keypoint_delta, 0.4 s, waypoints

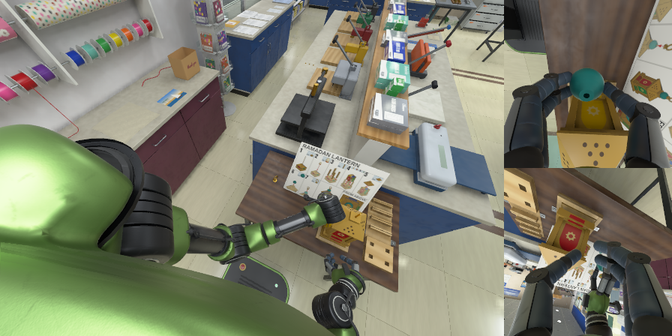R 322 730 74, 22 77 59, -96 28 -1, 17, tips 0 -18 146, 12 16 147, -12 17 147. L 293 777 267, 1 100 0, 45 0 90, 40, tips 0 28 145, 12 -29 146, -12 -28 146. Base. Camera 934, 0 83 55, 100 0 0

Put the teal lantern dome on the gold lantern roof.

R500500500496501500505499500t500500500i500500500m500500500 L584358473491500487505499513t500479493i500519495m500517495
